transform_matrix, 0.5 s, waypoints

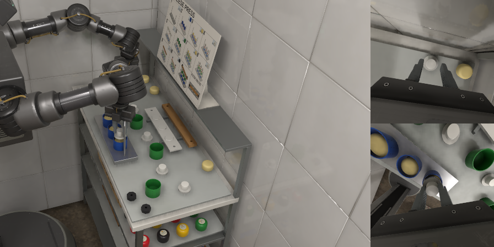R 466 -171 113, 0 0 -100, 71 -70 0, 29. L 669 287 75, 3 37 -93, 100 -7 0, 42. Base. Camera -50 -1458 1219, 43 67 -60, 88 -47 9
right matrix: 0.700 0.714 0.001 0.466 0.714 -0.700 0.002 -0.171 0.002 0.000 -1.000 0.113; gripper: 0.029
left matrix: 0.065 0.997 0.030 0.669 0.926 -0.071 0.372 0.287 0.373 0.004 -0.928 0.075; gripper: 0.042
base: 0.000 0.000 0.000

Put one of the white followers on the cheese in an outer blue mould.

right matrix: 0.700 0.714 0.001 0.467 0.714 -0.700 0.002 -0.171 0.002 0.000 -1.000 0.103; gripper: 0.024
left matrix: 0.066 0.997 0.031 0.668 0.925 -0.072 0.372 0.286 0.373 0.004 -0.928 0.055
